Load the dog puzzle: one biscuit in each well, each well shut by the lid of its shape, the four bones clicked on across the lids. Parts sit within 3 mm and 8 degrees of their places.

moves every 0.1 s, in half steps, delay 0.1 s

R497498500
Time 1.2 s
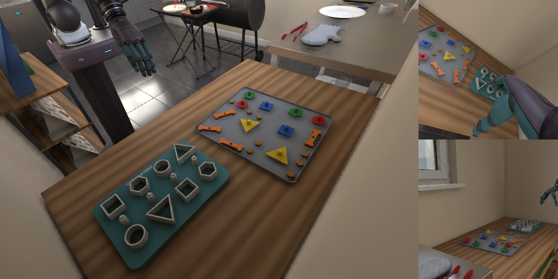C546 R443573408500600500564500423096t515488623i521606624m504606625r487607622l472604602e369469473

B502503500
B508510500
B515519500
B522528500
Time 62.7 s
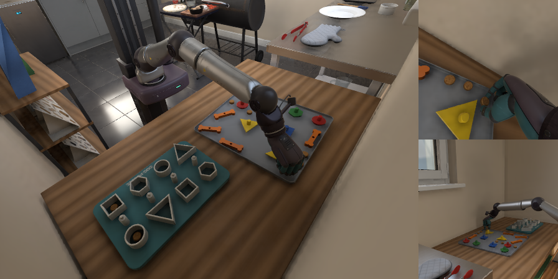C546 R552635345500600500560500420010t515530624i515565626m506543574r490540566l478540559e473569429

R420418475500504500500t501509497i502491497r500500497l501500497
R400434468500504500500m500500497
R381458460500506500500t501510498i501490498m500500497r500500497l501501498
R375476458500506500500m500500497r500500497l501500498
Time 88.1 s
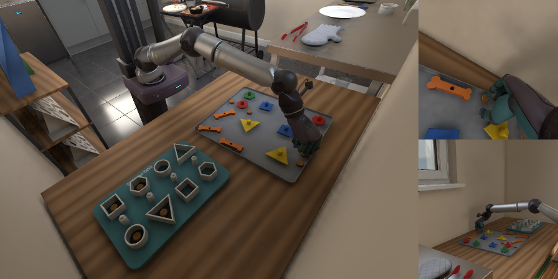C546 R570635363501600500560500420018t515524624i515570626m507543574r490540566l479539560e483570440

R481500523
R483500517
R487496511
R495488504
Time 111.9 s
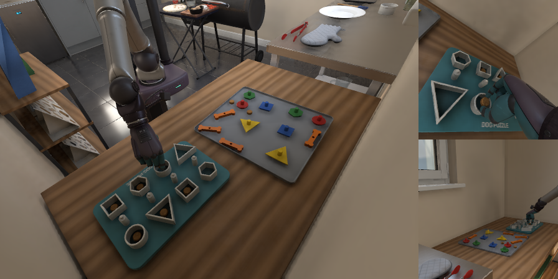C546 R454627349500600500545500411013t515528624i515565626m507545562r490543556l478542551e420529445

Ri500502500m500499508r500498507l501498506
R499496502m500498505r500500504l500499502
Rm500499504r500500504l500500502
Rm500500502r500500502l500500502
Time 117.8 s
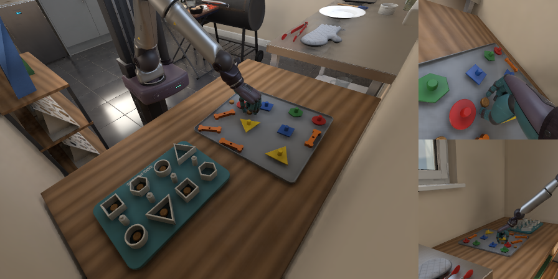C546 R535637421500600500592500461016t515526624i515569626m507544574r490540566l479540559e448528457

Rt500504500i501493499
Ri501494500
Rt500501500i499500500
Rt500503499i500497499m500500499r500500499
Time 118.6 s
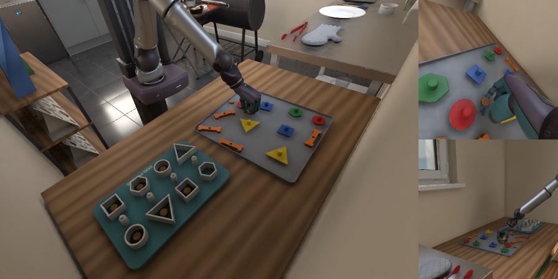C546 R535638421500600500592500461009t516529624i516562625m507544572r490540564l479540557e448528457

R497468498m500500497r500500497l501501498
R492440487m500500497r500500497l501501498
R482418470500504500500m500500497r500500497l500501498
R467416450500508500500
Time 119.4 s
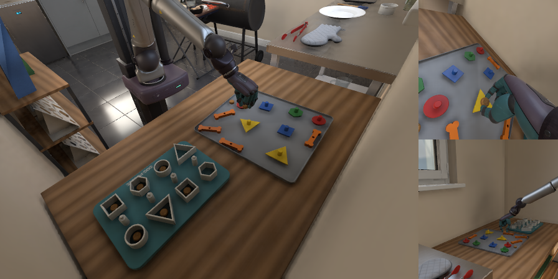C546 R527619406500600500588500453009t516529624i516562625m507544565r490541557l479541552e438524460

R437490399500518500500m500501498r499501499
R437496399500518500500
R437498399500520500500
R437500399500520500500
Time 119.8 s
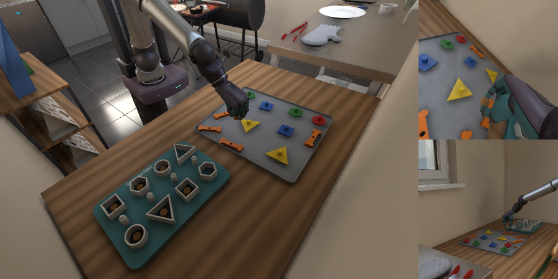C546 R516617388500600500583500444009t516529624i516562625m507545563r490542556l478542551e435525455

R437500402500520500500
R438500400500518500500
R437498399498518499500
R437498399498518499500
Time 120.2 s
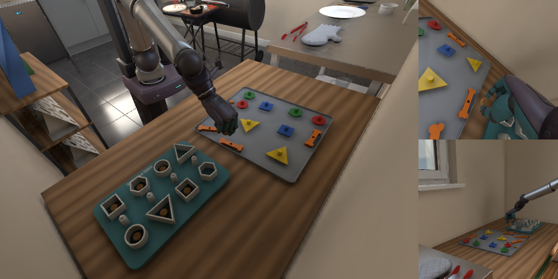C546 R506618370500600501575500434010t516529624i516562625m507545563r490542556l478542551e433528449

R438498400499518502500
R439500406499518502500
R446504413500520500500
R457510433498518499500
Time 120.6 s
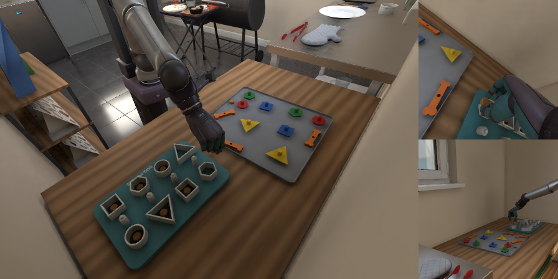C546 R495618351500600500567500426010t516529624i516562625m507545563r490542556l478542551e432532441

R473516459498514499500
R485518480
R493516493499504502500
R498514499
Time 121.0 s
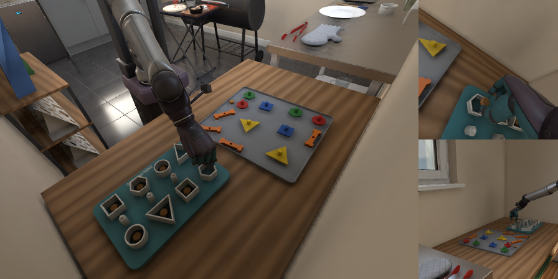C546 R491620344500600500562500421010t516529624i516562625m507545563r490542556l478542551e433536436

R499510502500502500500
R499506502
hold
hold
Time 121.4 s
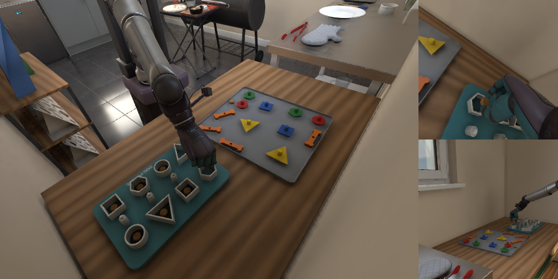C546 R490622344500600500560500420010t516529624i516562625m507545563r490542556l478542551e433536436

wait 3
R500498503
hold
R500498503
hold
hold
R499510502
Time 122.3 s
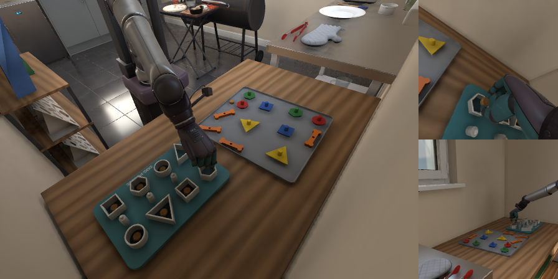C546 R491623344500600500560500420010t516529624i516562625m507545563r490542556l478542551e433536436

R499520502
R499524502
R499518502
hold
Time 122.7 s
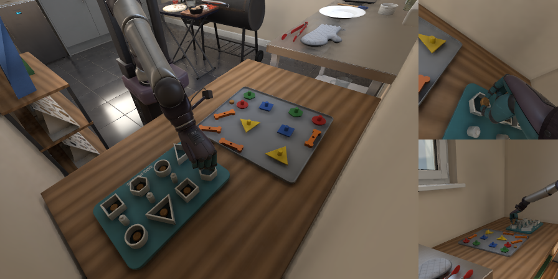C546 R491625344500600500561500420010t516529624i516562625m507545563r490542556l478542551e434537435

hold
hold
Rt501508498i501493499r500501500
Rt500503499i500498499
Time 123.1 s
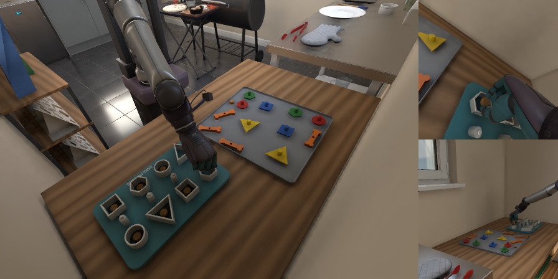C546 R491627344500600500560500420010t516529624i516562625m507545563r490542556l478542551e434537434

Rt500499500i500501500r500499500
Rt500496500i500503499r500499500
Rt500496500i500503500
hold
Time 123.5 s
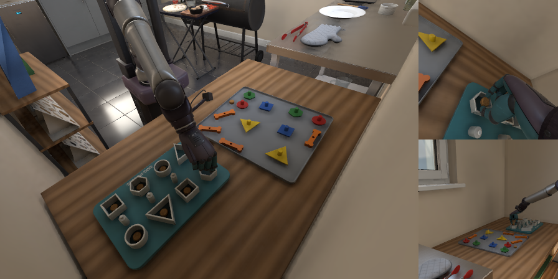C546 R491627344500600500560500420012t516528624i515564625m507545563r490541556l478542551e434537434

Ri500502500m500499504r500499502l500499501
R499496502t500499500i500502500m500499506r500499506l501498505
Ri500503500l500499503
Ri500502501m499500506l501499505
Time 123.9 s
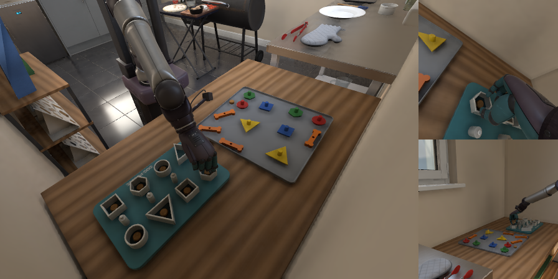C546 R491626344500600500560500420016t516525624i515568625m507544567r490540560l478540554e434537434

Rm499499505r500500502l500499504
Rr500500502
Rm500500502r500500502
Rm500500502r500500502
R499494502t499499501r500500502l501500501
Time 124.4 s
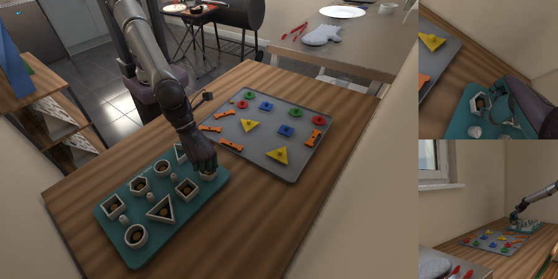C546 R491626344500600500560500420017t516525624i515570626m506543573r490540564l478539559e434537435

R501478506
R502458514500498500500
R511448540500492500500
R519450567500484500500
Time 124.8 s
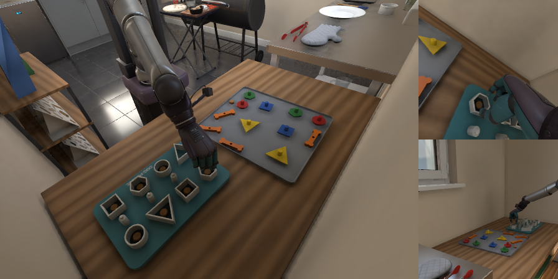C546 R491623344500600500561500421018t515524625i515570626m506543574r490540566l479539560e433536436

R525464589500474500500
R527478600500464500500
R528490603500456500500
R529496604501454498500
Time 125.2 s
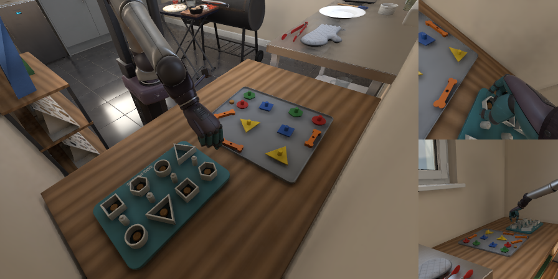C546 R495616361500600500574500432018t515524625i515570626m506543574r490540566l479539560e429530444

R529498604501454498500
R529498604501454498500
R529498604500454500500
R529498604502454501500
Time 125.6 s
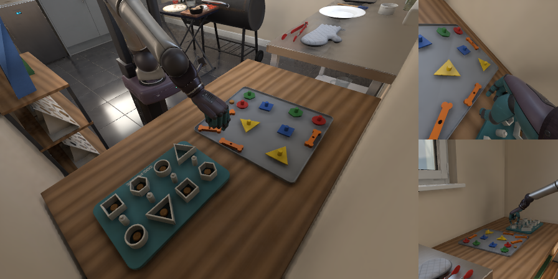C546 R501616379500600499590500456018t515524625i515570626m506543574r490540566l479539560e423527449

R529498604502454501500e477496508
R528498603503454500500e479498505
R528500603501454498500
R529500604501454498500
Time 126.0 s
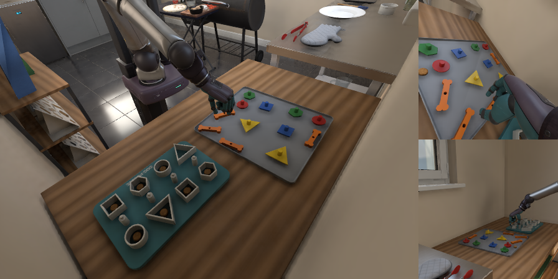C546 R506616398500600500599500484018t515524625i515570626m506543574r490540566l479539560e419525451

R529498604500454500500
R528498603500454500500
R528500603500454500500
R529502601503454500500
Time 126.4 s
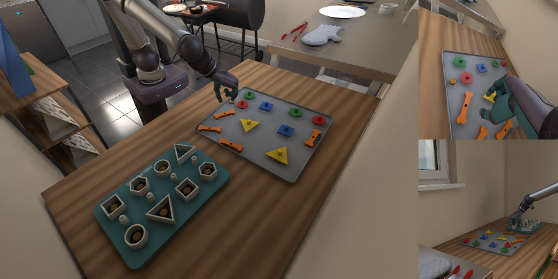C546 R511616417500600499599500512018t515524625i515570626m506543574r490540566l479539560e418525453

R529510601503454500500
R528520598503454500500
R521538584500454500500
R515552565500456500500
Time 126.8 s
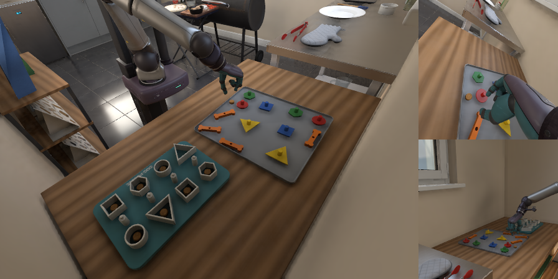C546 R517618434500600500592500540018t515524625i515570626m506543574r490540566l479539560e420526450

R508550537501462498500
R503540517501472498500
R499524504500484500500
R499512502
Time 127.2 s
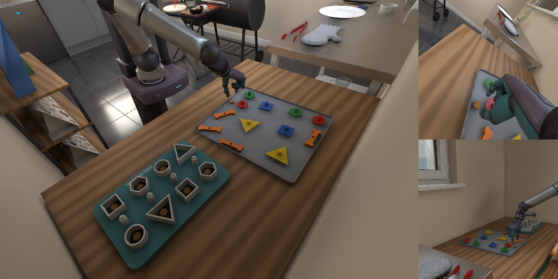C546 R518627441500600500581500559018t515524625i515570626m506543574r490540566l479539560e424531441

R499504502500498500500
hold
hold
hold
R497514500
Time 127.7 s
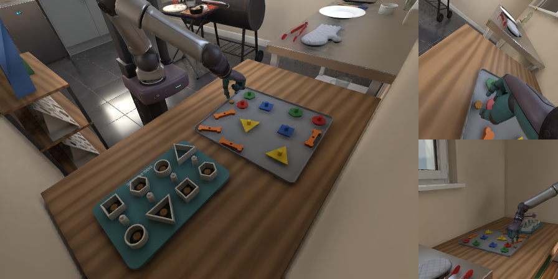C546 R518628441500600500579500561018t515524625i515570626m506543574r490540566l479539560e424533439

R497528500
R497538500
R497538500
R497532500
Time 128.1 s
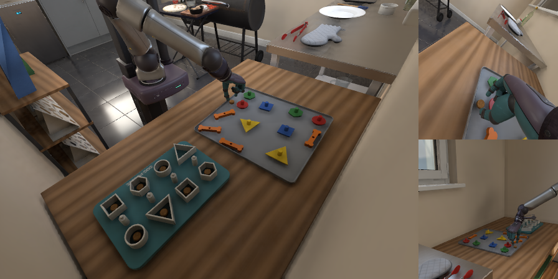C546 R518632441500600500580500561018t515524625i515570626m506543574r490540566l479539560e425534437

R497524500
R500514500
R499506502
hold
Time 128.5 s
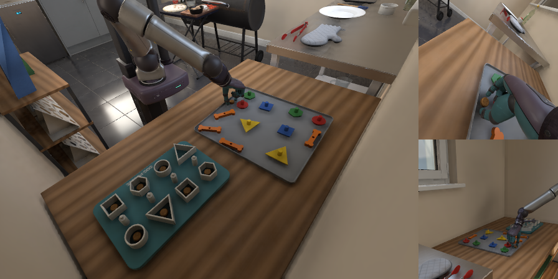C546 R518637441500600500580500561018t515524625i515570626m506543574r490540566l479539560e427536434

hold
Rt500501499i499500500
Rt500507499i499495500
hold
Rt500504500i500494500
Rt500503500i501493499
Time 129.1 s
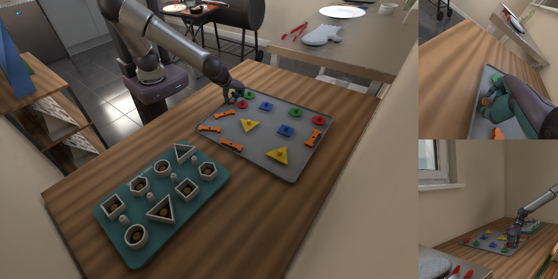C546 R518637441500600500580500561014t515527624i515568626m506543574r490540566l479539560e427537434

Rt500503500i501493499
Rt501500500i500497499
Rt501505499i501494499m500500499r500500499l500500499
Rt501509497i501490497m500500497r500500497l500500497
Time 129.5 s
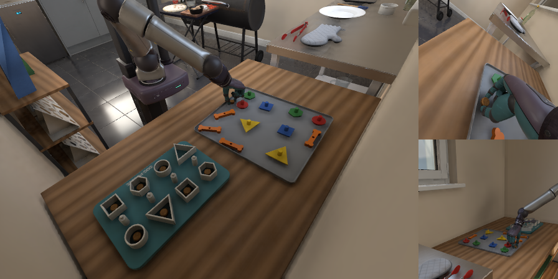C546 R518637441500600500580500561010t515529625i515564626m506543574r490540566l479539560e427537434

R497496500t501512497i502489497l501500497
R498478499m500500497r500500497
R495456494i502488497m500500497r500500497l501501497
R485428480498508499500m500500497
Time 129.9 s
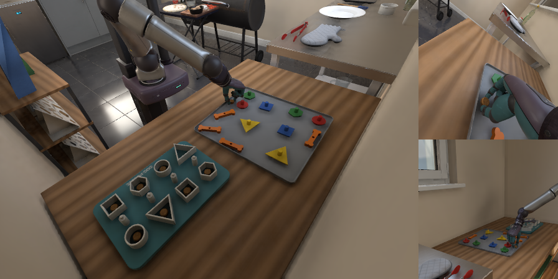C546 R518637441500600500580500561008t515530624i516563625m506543571r490540563l479539557e426536435

R472414460498516499500m500500497r500500497
R457420440500526500500t501512497m500500497r500501497l500500498
R445438422502534501500
R437460409502542501500m500500497r500501498l500500498
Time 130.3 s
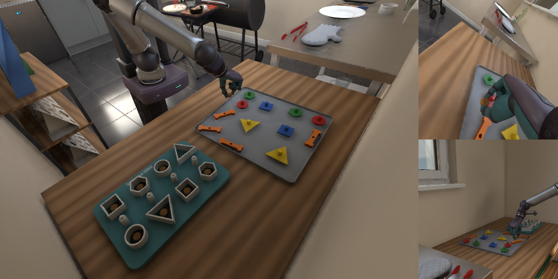C546 R514623435500600499584500554008t515530624i516562626m506543568r490540559l479540554e420530443

R435476402500544500500
R433488401500544500500m500500497r500501498l500501498
R433494401500542500500
R431498400500544500500
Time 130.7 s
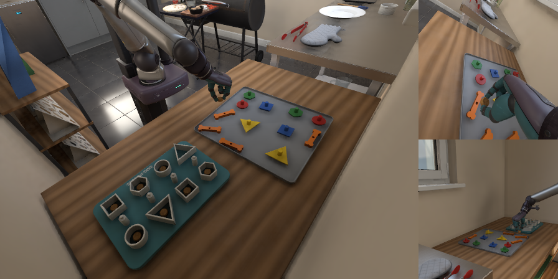C546 R503618418500600500595500530008t515530624i516563626m506544565r490541557l479540552e412527450

R431498400500544500500m500501499r499501499l500501499
R431498400499544502500
R431498400499542502500
R431500400497542500500
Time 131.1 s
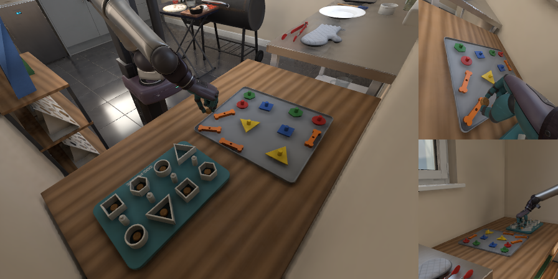C546 R491617399500600501600500503008t515530624i516563626m506544563r490542556l478542551e409527451

R433500401498544499500
R433500401498544499500
R433500404500544500500
R438502412499542502500
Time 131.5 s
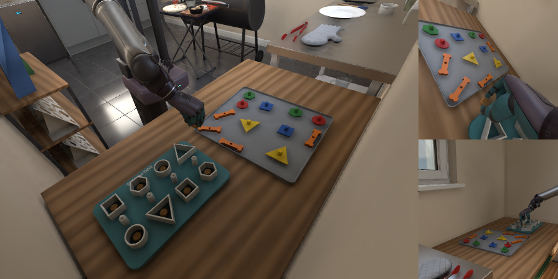C546 R479618381500600500597500476009t515530624i516563626m506544563r490542556l478542551e407528449

R448506424499542502500
R464512447499536502500
R479518471500528500500
R489518487498516499500
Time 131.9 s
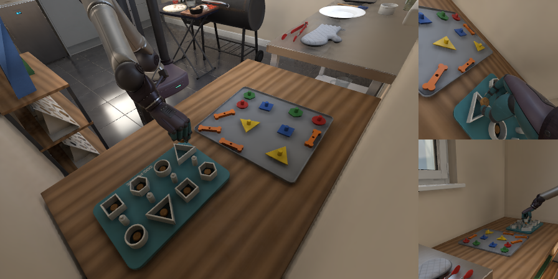C546 R471619367500600500589500454009t515530624i516563626m506544563r490542556l478542551e408529447

R495516497
R499512502
R500508503499500502500
hold
